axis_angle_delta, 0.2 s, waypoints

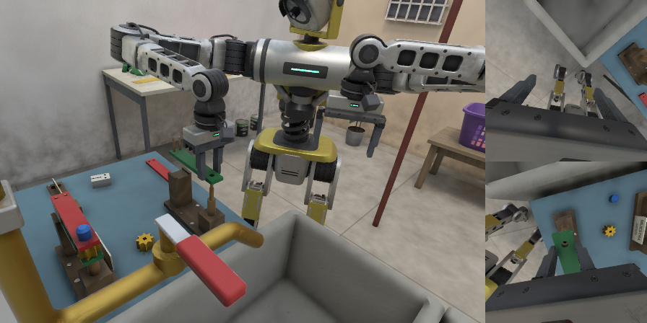R 375 -173 193, 0 0 -100, 84 -54 0, 35. L 294 121 278, 0 0 -100, 0 -100 0, 110. Base. Camera 942 42 568, -85 -20 -49, -26 96 6

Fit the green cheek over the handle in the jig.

right position: 0.0 0.0 -1.0; gripper: 0.0
left position: 0.0 0.0 0.0
base: 0.0 0.0 0.0
